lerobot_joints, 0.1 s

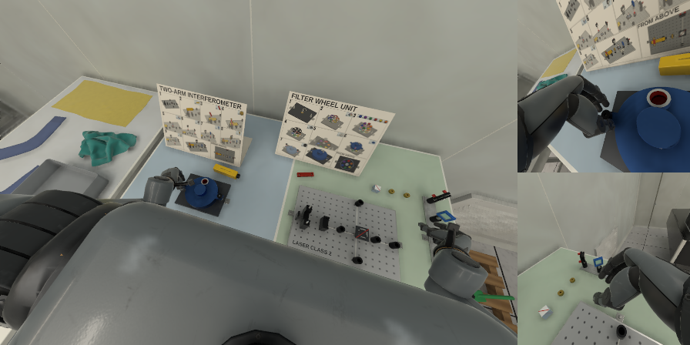R joints -46 75 -12 118 -24 -49 172, 377 -492 163, 63 11 -77, 16 -99 0, 29, tips 17 24 124, 26 69 125, 6 70 124, -13 41 67. L joints -27 82 -42 117 -15 -50 126, 310 430 59, 1 0 -100, -75 -66 -1, 26, tips 17 -25 123, 25 -68 125, 6 -67 124, -13 -40 66. Torso joints 872. Base. Head 17 62. Camera 110 18 747, 45 14 -88, 29 -96 0
{"right_j1.pos": -46.2, "right_j2.pos": 74.6, "right_j3.pos": -12.4, "right_j4.pos": 117.8, "right_j5.pos": -23.7, "right_j6.pos": -48.5, "right_j7.pos": 171.9, "right_grip.pos": 30, "right_thumb_x.pos": 17.0, "right_thumb_y.pos": 24.1, "right_thumb_z.pos": 123.7, "right_index_x.pos": 25.5, "right_index_y.pos": 69.2, "right_index_z.pos": 124.7, "right_middle_x.pos": 5.6, "right_middle_y.pos": 69.8, "right_middle_z.pos": 124.0, "right_ring_x.pos": -13.1, "right_ring_y.pos": 40.7, "right_ring_z.pos": 66.5, "left_j1.pos": -26.8, "left_j2.pos": 81.6, "left_j3.pos": -42.0, "left_j4.pos": 116.7, "left_j5.pos": -15.2, "left_j6.pos": -50.5, "left_j7.pos": 126.0, "left_grip.pos": 27, "left_thumb_x.pos": 17.1, "left_thumb_y.pos": -25.4, "left_thumb_z.pos": 123.4, "left_index_x.pos": 25.4, "left_index_y.pos": -67.7, "left_index_z.pos": 125.0, "left_middle_x.pos": 5.6, "left_middle_y.pos": -67.2, "left_middle_z.pos": 124.1, "left_ring_x.pos": -13.1, "left_ring_y.pos": -40.1, "left_ring_z.pos": 66.2, "t1.pos": 871.8, "forward.pos": 0.0, "left.pos": 0.0, "turn_left.pos": 0.0, "pan.pos": 16.9, "tilt.pos": 62.1}

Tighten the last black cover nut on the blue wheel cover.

{"right_j1.pos": -45.7, "right_j2.pos": 74.3, "right_j3.pos": -12.9, "right_j4.pos": 117.4, "right_j5.pos": -23.9, "right_j6.pos": -48.4, "right_j7.pos": 171.9, "right_grip.pos": 30, "right_thumb_x.pos": 16.8, "right_thumb_y.pos": 23.4, "right_thumb_z.pos": 123.4, "right_index_x.pos": 25.5, "right_index_y.pos": 69.1, "right_index_z.pos": 124.5, "right_middle_x.pos": 5.6, "right_middle_y.pos": 70.7, "right_middle_z.pos": 124.3, "right_ring_x.pos": -13.5, "right_ring_y.pos": 40.6, "right_ring_z.pos": 65.8, "left_j1.pos": -21.6, "left_j2.pos": 70.9, "left_j3.pos": -40.6, "left_j4.pos": 118.5, "left_j5.pos": -0.9, "left_j6.pos": -73.4, "left_j7.pos": 131.2, "left_grip.pos": 25, "left_thumb_x.pos": 17.0, "left_thumb_y.pos": -26.8, "left_thumb_z.pos": 124.3, "left_index_x.pos": 25.3, "left_index_y.pos": -67.9, "left_index_z.pos": 125.0, "left_middle_x.pos": 5.6, "left_middle_y.pos": -67.2, "left_middle_z.pos": 124.1, "left_ring_x.pos": -13.3, "left_ring_y.pos": -40.1, "left_ring_z.pos": 66.3, "t1.pos": 873.7, "forward.pos": 0.0, "left.pos": 0.0, "turn_left.pos": 0.0, "pan.pos": 16.9, "tilt.pos": 62.1}
